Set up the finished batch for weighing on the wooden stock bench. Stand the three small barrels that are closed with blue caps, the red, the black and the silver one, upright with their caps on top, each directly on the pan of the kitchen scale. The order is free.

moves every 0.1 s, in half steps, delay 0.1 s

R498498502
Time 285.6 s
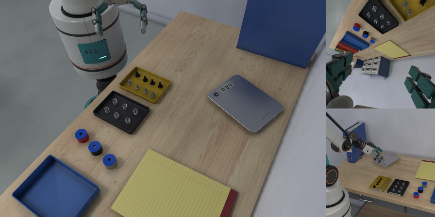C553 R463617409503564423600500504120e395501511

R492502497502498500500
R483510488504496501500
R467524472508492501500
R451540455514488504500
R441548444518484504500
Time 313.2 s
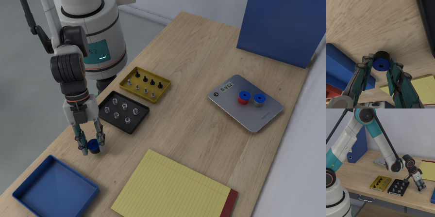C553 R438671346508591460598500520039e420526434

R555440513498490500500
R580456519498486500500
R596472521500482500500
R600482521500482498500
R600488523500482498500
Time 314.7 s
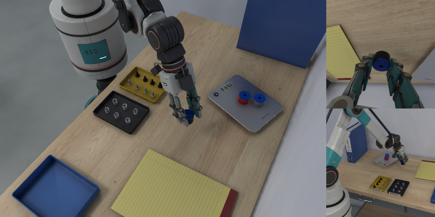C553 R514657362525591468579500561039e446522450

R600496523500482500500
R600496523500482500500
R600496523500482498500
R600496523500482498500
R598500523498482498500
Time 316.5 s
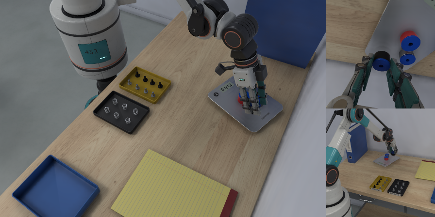C553 R566661374534591476558500582039e469538450

hold
hold
R498512502
R496528503
R496536501
R498534502
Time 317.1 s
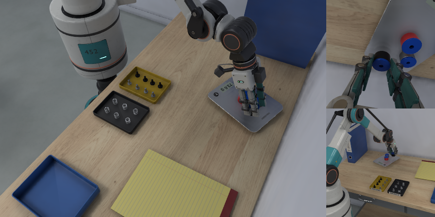C553 R565665374534591476558500582039e470540449

R498524502
R498510502
R498500502
hold
hold
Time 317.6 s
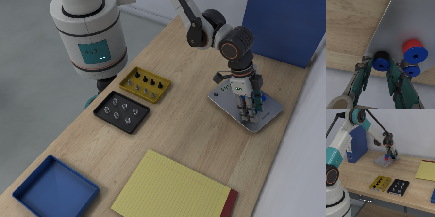C553 R565671374534591476558500582039e472543447

R498496502500500500516
hold
hold
hold
hold
hold
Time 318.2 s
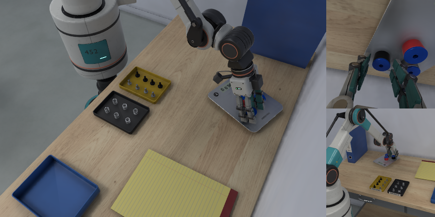C553 R565671374533591476558500582055e472543447

hold
hold
R491484505
R487466508
R478440515
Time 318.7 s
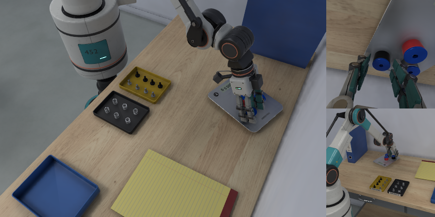C553 R565670374533591476558500582055e472542448

R471420520500500500525
R467408524
R467402524
R469404522
R471412518
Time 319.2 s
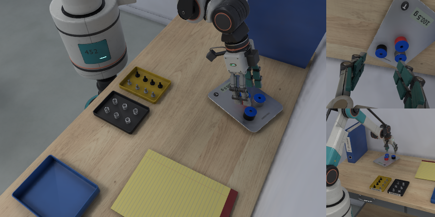C553 R558649379533591477558500582080e461527456

R478436513
R485458510
R493480505
R498492502
hold
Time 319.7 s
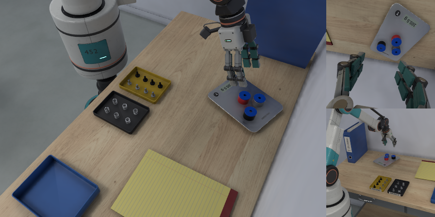C553 R553634382533591477558500582080e453518463

hold
R496496501
hold
hold
hold
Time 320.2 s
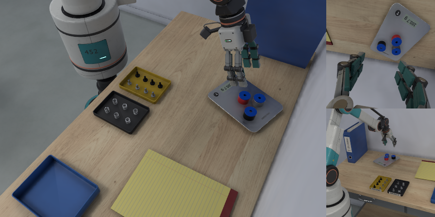C553 R553634382533591477558500582080e453518463

hold
hold
hold
hold
hold
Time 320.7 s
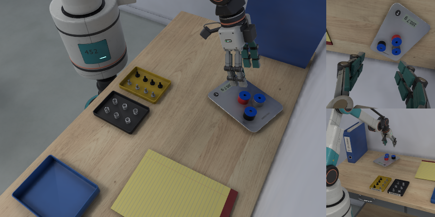C553 R553634382533591477558500582080e453518463

hold
hold
hold
hold
hold
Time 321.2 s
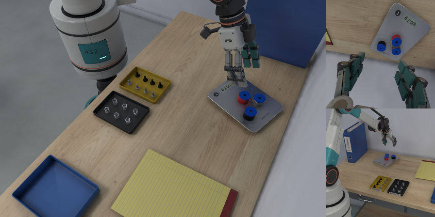C553 R553634382533591477558500582080e453518463

done
